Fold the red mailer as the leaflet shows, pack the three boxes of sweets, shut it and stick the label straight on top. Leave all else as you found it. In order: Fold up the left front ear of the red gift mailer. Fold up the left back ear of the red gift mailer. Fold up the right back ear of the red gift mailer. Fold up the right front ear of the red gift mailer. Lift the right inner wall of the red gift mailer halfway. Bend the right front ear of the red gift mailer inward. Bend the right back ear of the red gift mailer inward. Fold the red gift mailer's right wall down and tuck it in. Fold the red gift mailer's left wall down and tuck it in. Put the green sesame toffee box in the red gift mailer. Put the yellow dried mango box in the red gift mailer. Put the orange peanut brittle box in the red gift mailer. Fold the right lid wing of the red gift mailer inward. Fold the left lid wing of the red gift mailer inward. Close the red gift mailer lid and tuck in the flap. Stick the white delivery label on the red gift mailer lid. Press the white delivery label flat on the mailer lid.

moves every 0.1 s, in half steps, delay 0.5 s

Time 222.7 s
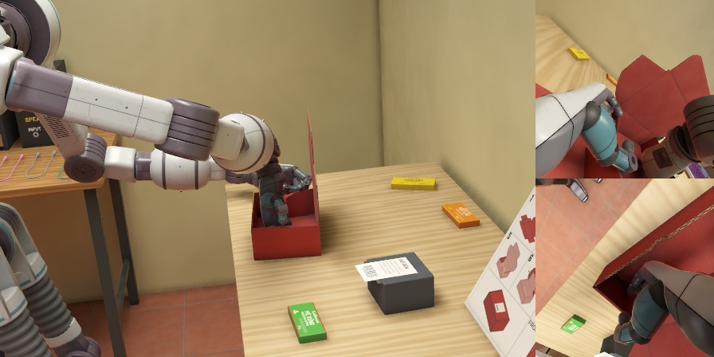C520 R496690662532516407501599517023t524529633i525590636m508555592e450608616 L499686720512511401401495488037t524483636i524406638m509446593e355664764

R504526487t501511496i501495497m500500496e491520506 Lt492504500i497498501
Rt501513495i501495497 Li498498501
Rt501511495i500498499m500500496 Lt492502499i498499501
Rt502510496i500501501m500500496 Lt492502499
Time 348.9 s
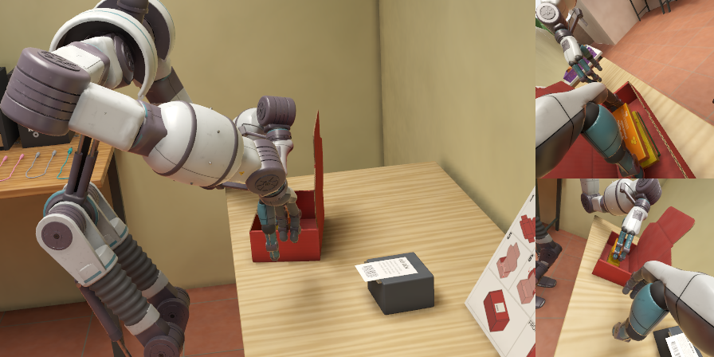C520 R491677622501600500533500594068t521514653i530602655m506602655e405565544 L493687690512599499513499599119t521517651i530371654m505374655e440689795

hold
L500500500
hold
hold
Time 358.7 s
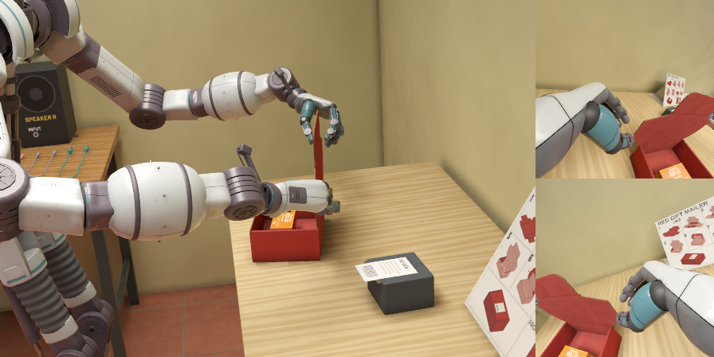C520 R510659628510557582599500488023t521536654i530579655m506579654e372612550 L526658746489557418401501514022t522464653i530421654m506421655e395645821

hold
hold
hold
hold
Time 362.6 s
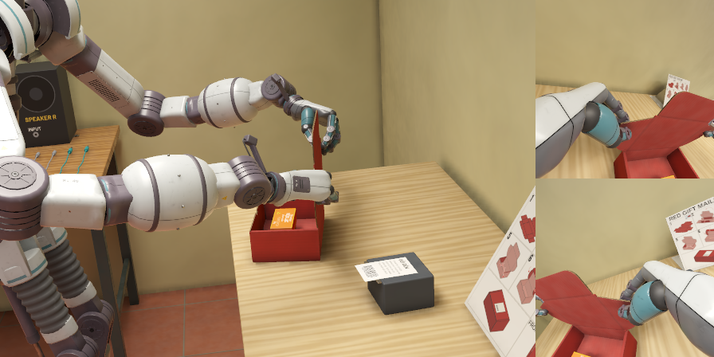C520 R512659644513557581599500485000t522549653i531566655m506568654e379613554 L523658729495557418400500506000t522452653i530434654m506434655e394649816

R479504510500536498500 L479502494500466500500
R478504512500538500500 L476504492500462500500t504478491i500512495m501511494
R478504514500540500500 L478504490500462498500
R482506515500540500500m500491496e461596592 L480504487498462498500
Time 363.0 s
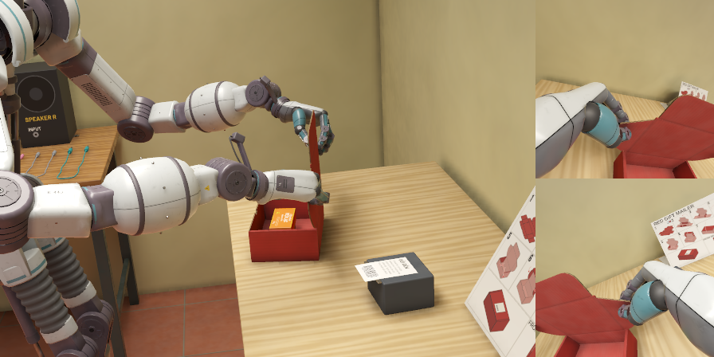C520 R509659644526557578595500468000t522549653i531566655m506568654e371620554 L520658730510557419401501488000t521452653i529435654m505433655e386653816

R483506517502538500500 L480504487498462500500
R483506521502538500500 L481504485500462502500
R484508523500538500500 L483506483500462502500e463532391
R486508525500538500500t504522492m501490496 L482506481500462500500e470522410
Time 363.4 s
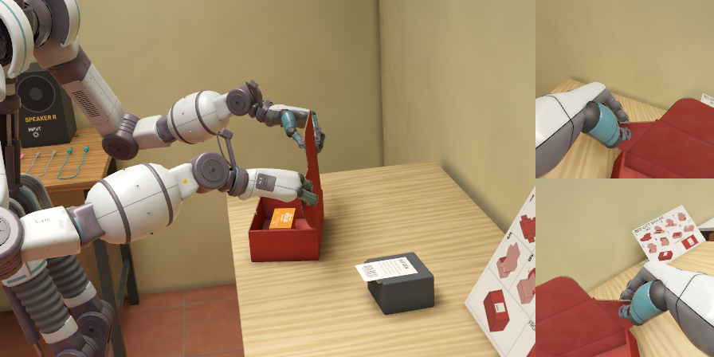C520 R506659646546557568584499445000t521550653i531566655m506570654e359640566 L517658729531557424407502464000t521452653i529435654m505432655e375663806

R486508527500538500500 L484506480500462500500e474516419
R489510528500538500500 L484506476500462500500e481512422
R491510532500538500500e506542615 L485508472498464500500e488508429
R492510548500526500500e508530594 L485508458498474500500e498502464
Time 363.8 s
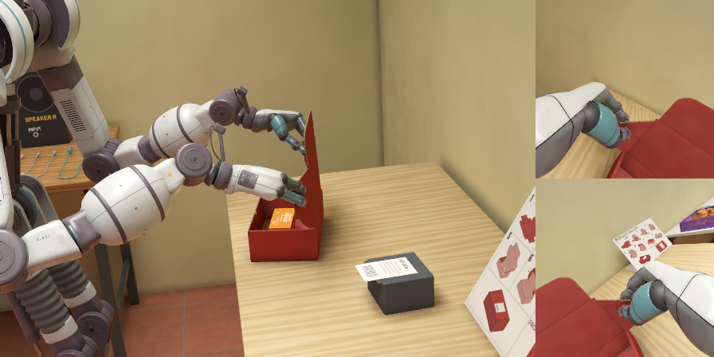C520 R503659648564556553565499424000t521550653i531566655m506570654e352658586 L513658727551556434420502440000t521452652i530435654m505432655e363674783

R495512566500510498500e506518570 L486508442500488498500e509498507
R487522555499502492500 L478518455501498492500e493498540
R471536531498498486500i498481492m500496498 L468532481499502484500e466500561
R461546519497496482500 L461542495499504480500t501478492m501506497e451498567
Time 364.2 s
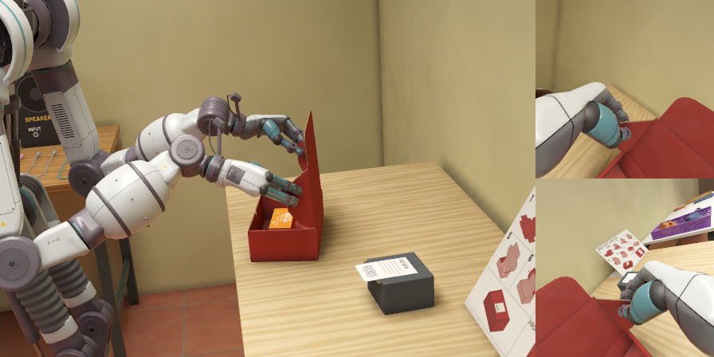C520 R500659650576554536544498410000t522550653i531566655m506569654e349671609 L510658725566555448437502422000t521452652i530435654m505433655e357678767

R462552515497494480500 L461546497499504480500e452496565
R469556511499494482500 L467548500497504482500e451496543
R473560509499494484500 L474554502497504482500e444498518
R477562506499496484500 L478554502499504480500e445500501
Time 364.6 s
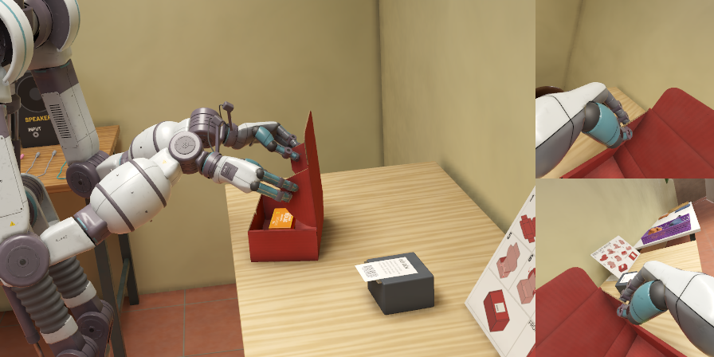C520 R497660659583550525531496405000t524549653i531570656m507565653e348675624 L505660718575550457448504415000t524452653i530432655m505437653e356678766

R480562503497496484500t500523490 L480556501499502482500t500478491i499516494e459498507
R486550502498496490500 L488546500500502490500e480496514
R498526500 L498522500
hold
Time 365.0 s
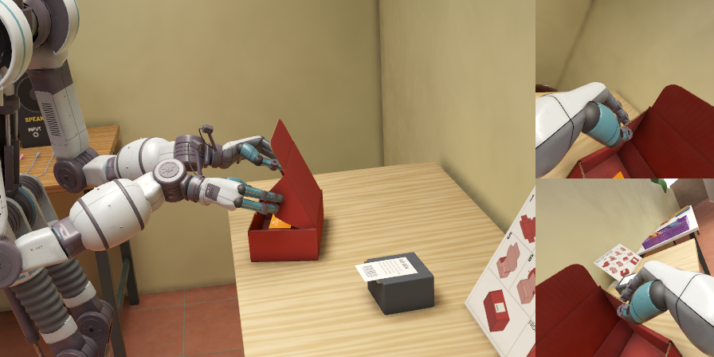C520 R488668660590536524530488405000t524550653i530570656m506566654e333676624 L496668719582536456449511415000t523452653i530432654m506436654e344678778

hold
Rt498520493i499483494m500498499 Lt499477491m500504498
Rt499508498i499493498m500499500
Rt500499500i499500500m500501500
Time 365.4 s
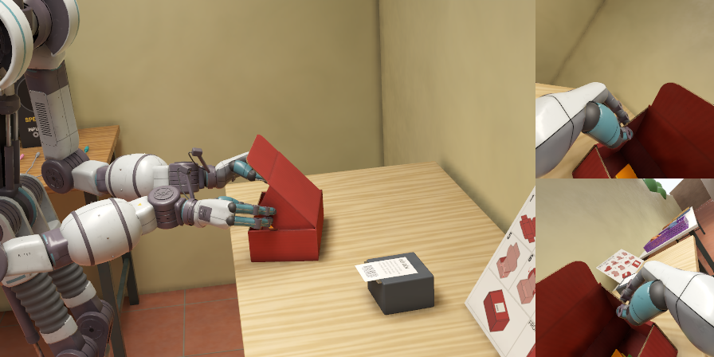C520 R484675660594524523528483405000t526549653i530570656m506565653e323676626 L492675720586525455451517415000t524453653i530432655m506437653e335677778

Ri500501500
Rm500501500
Rt499500499i500501499m500502500
Rt499499499i500502499m500503500
Rt497495500i500508500m500507501
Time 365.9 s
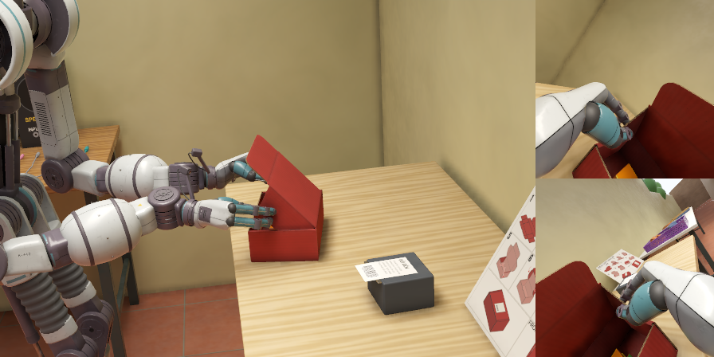C520 R484675660594524523528483405000t526548653i531570656m506565653e323676627 L492675720586525455451517415000t524453653i530432655m506437653e335677778

Rt495492500i500507499m500508501 Lt498477491
Rt496494500i500503499
Rt497498500
Rt499501500
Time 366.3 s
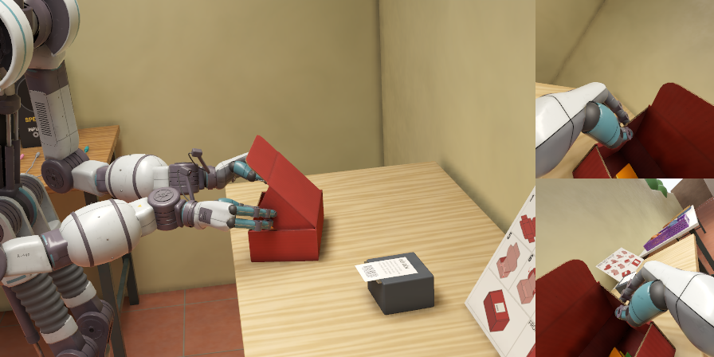C520 R484676660593526525529484406003t527545654i530572656m506566653e323676625 L492675720586525455451517415000t524453653i530432655m506437653e334677778

R498502500t499499500i500501500m500503500
R478502502t500497500i500503500m500505500
R454502504
R438502507 L502508500
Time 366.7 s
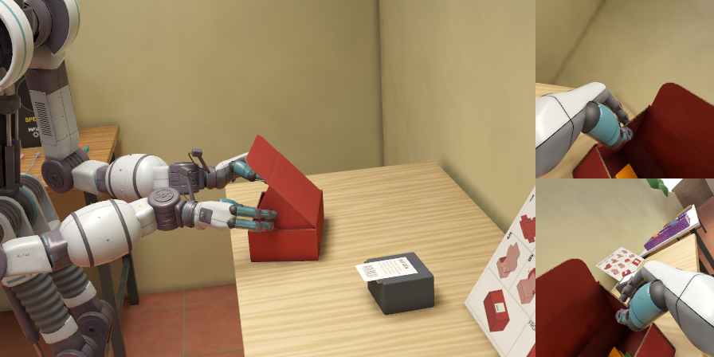C520 R484677660593526525530484406017t523539653i530578655m506574654e323676625 L492675720586525455451517415000t524453653i530432655m506437653e335677778

R437500509498500500500t500499500e445488489 Lt497477491i499516493m501503499
R449482513488496502500
R466462514476492504500
R473450519469490507500
R473448521467490508500
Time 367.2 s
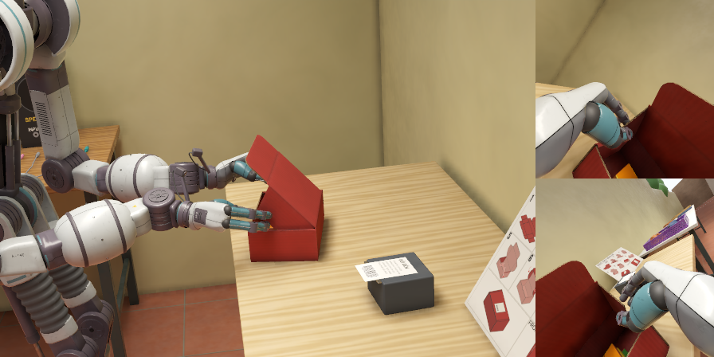C520 R480677661593526525530484406022t521537653i530580654m506579654e318675625 L493675720586525455451517415000t524453653i530432655m506437653e334677778

R475448522467490508500e504492465
R478450526467490508500e510492466
R483452529469490507500e516496475
R488452535469488507500
